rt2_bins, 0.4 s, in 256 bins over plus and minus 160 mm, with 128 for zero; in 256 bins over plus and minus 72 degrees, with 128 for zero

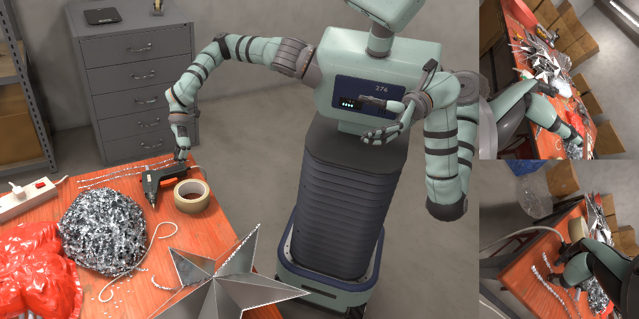R 343 -511 12, 24 -24 -94, 70 71 0, 8, tips 12 24 104, 13 53 105, 5 37 62. L 463 13 378, 31 -95 4, -90 -28 32, 81, tips 13 10 103, 18 -89 104, 3 -89 105. Camera 1227 24 825, -74 -27 -62, -36 93 2

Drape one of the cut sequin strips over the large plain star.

0 127 127 130 128 128 128 229 128 128 128 128 128 128 128 128 128 128 128 128 128 128 128 0 128 128 128 128 128 128 128 128 128
